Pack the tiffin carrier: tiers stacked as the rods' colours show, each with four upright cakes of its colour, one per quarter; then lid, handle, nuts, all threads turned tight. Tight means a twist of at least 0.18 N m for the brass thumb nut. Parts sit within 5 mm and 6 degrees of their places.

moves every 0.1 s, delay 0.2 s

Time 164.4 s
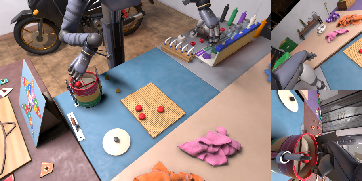C549 R423658410443582503487495401031t515516624i515579626m506543570r491541562l479539556e396644483 L586619439500600500445500583096t515512623i521394624m504394625r487393622l472396602e598600531

R540490482499504486500m500500501
R546495480498504484500m500500501r500501501l500501501
R548499479497504483500
R547503480496504483500l500500501
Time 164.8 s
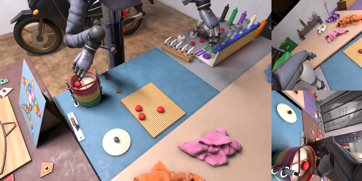C549 R436650404457590504482496402033t515514624i515580626m506543573r491540565l479538558e409646473 L586619439500600500445500583096t515512623i521394624m504394625r487393622l472396602e598600531

R546506480496504483500l500500501
R546509480496504483500
R546511480496504483500
R546514481495504483500e528501501
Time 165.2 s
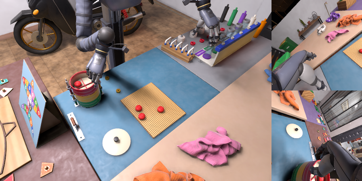C549 R457652396481598502475497403033t515513624i515580626m506543574r491540566l479539559e427648469 L586619439500600500445500583096t515512623i521394624m504394625r487393622l472396602e598600531

R545516481495504483500e518499499
R544520482495504484500e510498497
R542522482495504484500e505497495
R541526483495504485500e502497494
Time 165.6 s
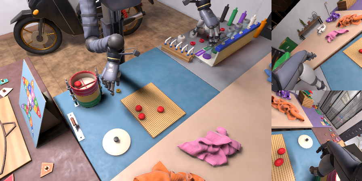C549 R479657387505600497469499405033t515513624i515580626m506543574r491540566l479539560e439648468 L586619439500600500445500583096t515512623i521394624m504394625r487393622l472396602e598600531

R539530483494504486500e504497496
R536535485495504487500e504498497
R531538488495503488500e504498497
R522539491496502491500e503499498
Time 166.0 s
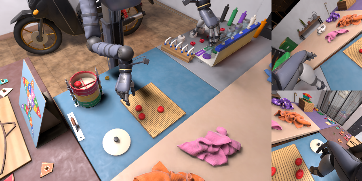C549 R498668379526596489463500407033t515513624i515580626m506543574r491540566l479539560e442646466 L586619439500600500445500583096t515512623i521394624m504394625r487393622l472396602e598600531

R513538495498501495500e499498497
R505530497499501497500e498499497
R500520499e499500500
R499511500
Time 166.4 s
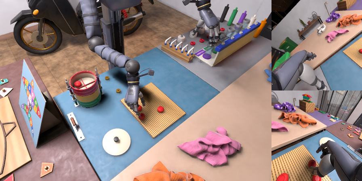C549 R509684375538591484460500408033t515513624i515580626m506543574r491540566l479539560e444645464 L586619439500600500445500583096t515512623i521394624m504394625r487393622l472396602e598600531

R499505501
hold
R500500500
hold
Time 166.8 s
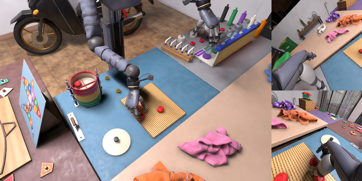C549 R509690375539591483460500409033t515513624i515580626m506543574r491540566l479539560e444645464 L586619439500600500445500583096t515512623i521394624m504394625r487393622l472396602e598599531

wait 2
R500505500t500505500i500495500
R500509501
R500512501t500505500i500495500
R500513500t500504500i500494500
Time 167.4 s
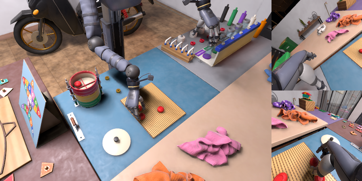C549 R509691375539591483460500409032t515514624i515579626m506543574r491540566l479539560e444645464 L586619439500600500445500583096t515512623i521394624m504394625r487393622l472396602e598599531

R500511500t500504500i500494500
R500507500i500494500
Rt500504500i500494500
Rt499500500i500498500
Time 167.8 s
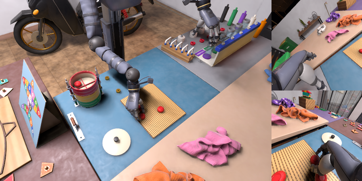C549 R509696375539591483460501409022t515520624i515572626m506543574r491540566l479539560e445645465 L586619439500600500445500583096t515512623i521394624m504394625r487393622l472396602e598599531

R500501500500500501500t500504499i501495498m500500499l500500499
Rt500505499i501494498m500500497r499500497l500500497
Rt500507499i500494499
Rm500500497r500500497l501500497
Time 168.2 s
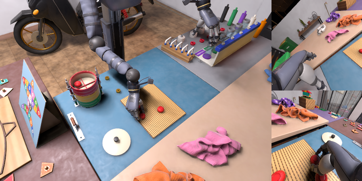C549 R509697375538591483460500409020t515521624i516569625m506543574r491540565l479539559e445645465 L586619439500600500445500583096t515512623i521394624m504394625r487393622l472396602e598599531

R500499500m500500497r500500497l501501498
R499490500m500500497l501501498
R498480500
R493469500i501494499m500501498r500501498l500501498
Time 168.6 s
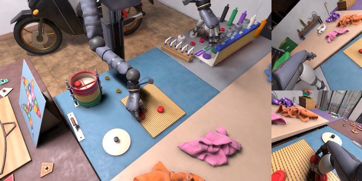C549 R509696375538591483460500409018t515523624i515568625m506544569r490540561l479540556e445645465 L586619439500600500445500583096t515512623i521394624m504394625r487393622l472396602e598599531

R485462501500499500500
R475460503500497500500e470500498
R467461504500497500500e464499498
R462464506500497500500e462498500
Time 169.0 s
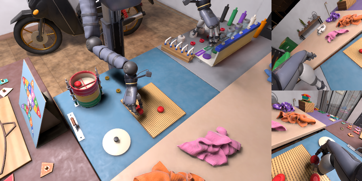C549 R505682375538591483461500408018t515523624i515568625m506544567r490541559l479541553e441646464 L586619439500600500445500583096t515512623i521394624m504394625r487393622l472396602e598599531

R460467508500497500500
R459469510500496500500
R458471512500496500500
R457473515501496500500
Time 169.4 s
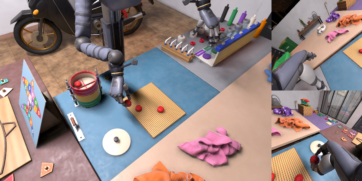C549 R488667378539591485465499406018t515523624i515567625m506544567r490541559l479541553e425645464 L586619439500600500445500583096t515512623i521394624m504394625r487393622l472396602e598599531

R457475517501496500500
R457477520500496500500t501506499m500500499r500501500
R457479523500496500500e455487519
R458482526500496500500e456485523
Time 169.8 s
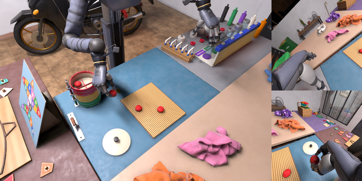C549 R470656385540591487470500404018t515523624i515567625m506544567r490541559l479541553e407642468 L586619439500600500445500583096t515512623i521394624m504394625r487393622l472396602e598599531

R459485528500496500500e459486528
R461490529501497500500e465488534
R465495529501497500500
R472503525500497500500
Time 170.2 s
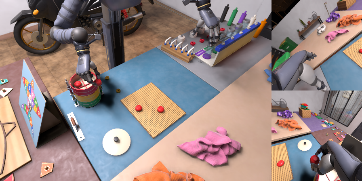C549 R452648396541591489476499403018t515523624i515567625m506544566r490542559l479541553e388636478 L586619439500600500445500583096t515512623i521394624m504394625r487393622l472396602e598600531

R480511519500498500500
R489522511
R496531504
R499536501
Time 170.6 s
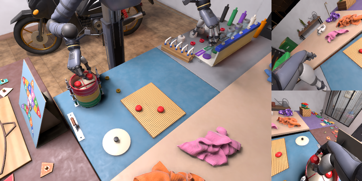C549 R441651406541591491479499402018t515523624i515567625m506544566r490542559l479541553e379634494 L586619439500600500445500583096t515512623i521394624m504394625r487393622l472396602e598599531

R500536500
R500529500
R500519500
R500510500
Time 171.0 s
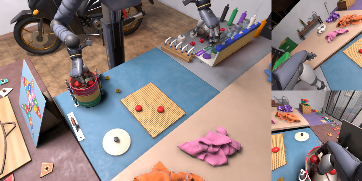C549 R440666406541591491479500402018t515523624i515567625m506544566r490542559l479541553e381637501 L586619439500600500445500583096t515512623i521394624m504394625r487393622l472396602e598599531

R500504500
hold
hold
R500501500
hold
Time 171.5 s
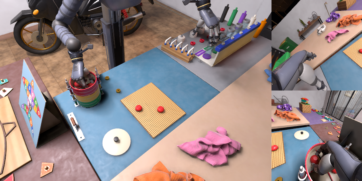C549 R440669406541591491479500402017t516524624i515567625m506544566r490542559l479541553e383638503 L586619439500600500445500583096t515512623i521394624m504394625r487393622l472396602e598599531

hold
Rt500503500i500497500
R500500500t500499500i500499500
Rt500498500i500501500
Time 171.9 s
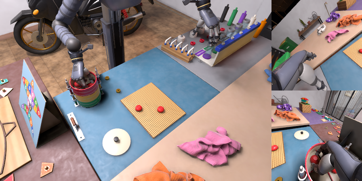C549 R440669406541591491479500402017t516524624i515567625m506544566r490542559l479541553e383638503 L586619439500600500445500583096t515512623i521394624m504394625r487393622l472396602e598599531

R500498500t500497500i500503500
R501489500t500496500i500504500
R501479500t500492500i500509500m500500502r500500502l500499501
R500468500t499493500i500510500m500499505r500500503l500498503e490491488
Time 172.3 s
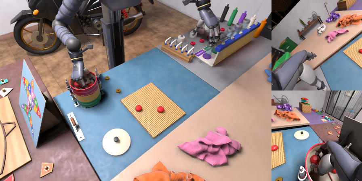C549 R440669406541591491479500402021t516521624i515570626m506544566r490542559l479541553e383638503 L586619439500600500445500583096t515512623i521394624m504394625r487393622l472396602e598599531

R500463499500499500500m500500506r500500503
R504467495m500500505l501499503
R509474489500498500500m500500503r500500502l500500502
R519483480500496500500l500500502
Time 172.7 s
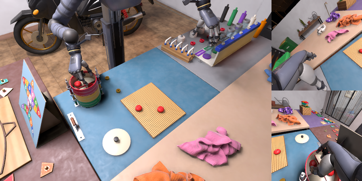C549 R440655406541591491480500402033t515514624i515580626m506544571r490542562l479539556e379635498 L586619439500600500445500583096t515512623i521394624m504394625r487393622l472396602e598600531

R527490471501495501500m500500501r499500502l500500502
R535496465501494501500
R540500463500493501500r500499501
R544504466499492501500
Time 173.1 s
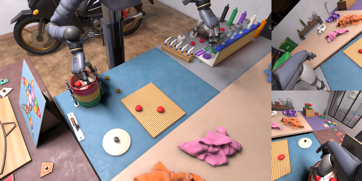C549 R450649396541591494486500401034t515513624i515580626m506544574r490542564l479539559e382633483 L586619439500600500445500583096t515512623i521394624m504394625r487393622l472396602e598600531

R546507469499492501500r500499501
R548510474500492501500
R550512478500492501500
R553515483499492501500
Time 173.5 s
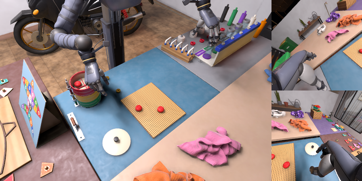C549 R469651382539592499497500400034t515513624i515580626m506544574r490541565l479539559e394633464 L586619439500600500445500583096t515512623i521394624m504394625r487393622l472396602e598600531

R554517488499492501500
R554518493500492501500
R553520497499492501500
R553522502499492501500
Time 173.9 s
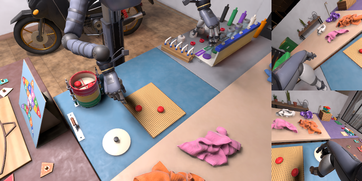C549 R491657376537593504509501400034t515513624i515580626m506544574r490541566l479539559e413634454 L586619439500600500445500583096t515512623i521394624m504394625r487393622l472396602e598600531

R552523507499492501500
R551524510499493500500
R548526512500493500500
R545528515500494501500
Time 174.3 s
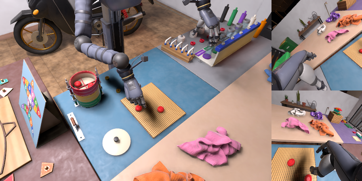C549 R513667377535594508521500402034t515513624i515580626m506544574r490541566l479539559e430636451 L586619439500600500445500583096t515512623i521394624m504394625r487393622l472396602e598600531

R542530515499495501500
R534533514499496500500
R524531511499497500500
R512526506500498500500
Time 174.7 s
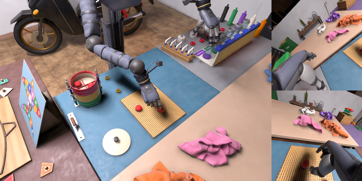C549 R532679384533594510530500404034t515513624i515580626m506544574r490541566l479539559e445637453 L586619439500600500445500583096t515512623i521394624m504394625r487393622l472396602e598600531

R504519502
R500511500
R500505501
hold
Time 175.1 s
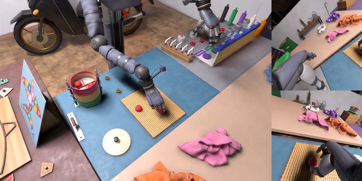C549 R537689386532594511532500405034t515513624i515580626m506544574r490541566l479539559e451638455 L586619439500600500445500583096t515512623i521394624m504394625r487393622l472396602e598600531

hold
hold
R499505500t500505500i500495499
R499509500
R500512501t500505500i500495500
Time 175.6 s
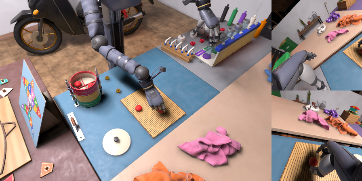C549 R537690386533594511532500405034t515513624i515580626m506544574r490541566l479539559e451638456 L586619439500600500445500583096t515512623i521394624m504394625r487393622l472396602e598600531

R500512500t500504500i500496500
R500510500t500503500i500496500
R500507500t500503500i500495500
Rt500504500
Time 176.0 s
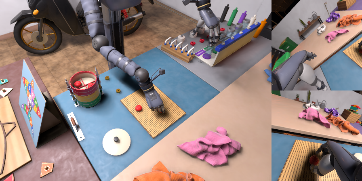C549 R536695386533594511532500405025t515519624i515574625m506544574r490541566l479539559e453638456 L586619439500600500445500583096t515512623i521394624m504394625r487393622l472396602e598600531

Ri500496500
Rt500502500i500497500
Rt500504499i500495499m500500497r500500498l500501498
Rr500500497l501500497
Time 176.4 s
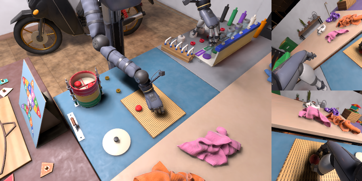C549 R536697386533594511532500405021t515522624i515571626m506544574r490541566l479539559e453638456 L586619439500600500445500583096t515512623i521394624m504394625r487393622l472396602e598600531

Rt500506499i501493499m500500497l501500497
R500499500i501494499m500500497r500500497l501501498
R499489500t500506499m500500497r500500497l500501498
R497478499m500500497
R489470496500498500500r500501498l500501498e481497491
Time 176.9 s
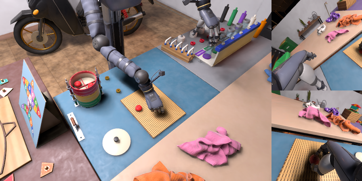C549 R536696386532594511532500405019t515522624i515569625m507544569r490541562l479540556e453638456 L586619439500600500445500583096t515512623i521394624m504394625r487393622l472396602e598600531

R478466492500495500500
R467465489500492500500
R460468488500490500500
R455471488500488500500
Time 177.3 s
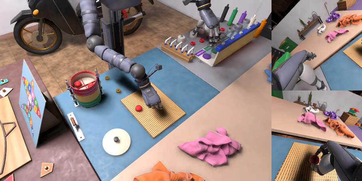C549 R530683384532594512536500407018t515523624i515569625m507544567r490541559l478541554e445637453 L586619439500600500445500583096t515512623i521394624m504394625r487393622l472396602e598600531

R453473490500488500500
R451476493501488500500
R450478496501487500500
R450479499500486500500
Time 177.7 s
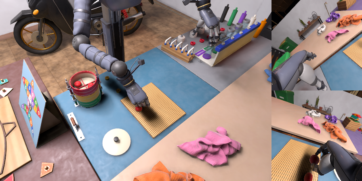C549 R511671379529594517551499414018t515523624i515569625m507544567r490541559l478541553e429633448 L586619439500600500445500583096t515512623i521394624m504394625r487393622l472396602e598600531

R450479502500486500500
R450481507501486500500
R450482511501485500500
R451484515501485500500
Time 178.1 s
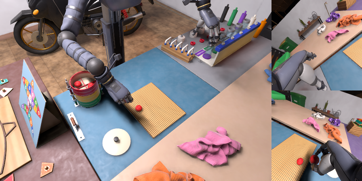C549 R489662379525594522568500426018t515523624i516568625m507544567r490541559l478541553e412627447 L586619439500600500445500583096t515512623i521394624m504394625r487393622l472396602e598600531

R452485519501485500500
R453487524501485500500
R455488528500485500500t501505499m500500499
R457490531500486500500
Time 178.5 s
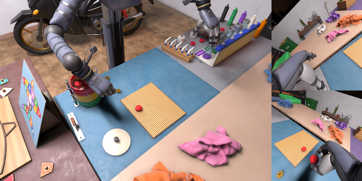C549 R467655386519594528582500443018t515523624i516568625m507544567r490541559l478541553e396620450 L586619439500600500445500583096t515512623i521394624m504394625r487393622l472396602e598600531

R459493534501486500500
R461496538501486500500
R463499540501487500500
R468503539501488501500
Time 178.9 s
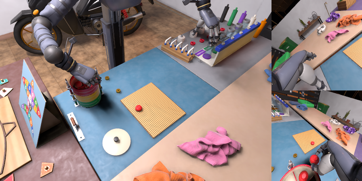C549 R449651400513594530592499462017t515524624i516568625m507544566r490541559l478541553e381613458 L586619439500600500445500583096t515512623i521394624m504394625r487393622l472396602e598600531

R474508534501490501500
R482516525502493500500
R489523515501496500500
R495530507
